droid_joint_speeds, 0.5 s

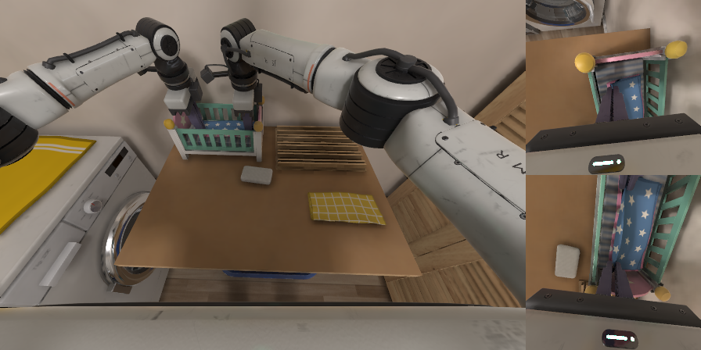R joints 95 -14 -97 30 -89 82 -44, 625 46 96, 19 0 -98, 98 -3 19, 8. L joints 88 29 -81 67 79 -87 -54, 630 208 98, 20 -1 -98, 98 -3 20, 3. Torso joints 389. Base. Head 0 52. Camera 145 0 463, 62 0 -79, 0 -100 0

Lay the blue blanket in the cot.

[0.00, 0.00, 0.00, 0.00, 0.00, 0.01, 0.00, 0.82, 0.00, 0.00, 0.00, -0.01, 0.01, -0.02, -0.01, 0.88, 0.000, 0.000, 0.000, 0.000, 0.00, 0.00]
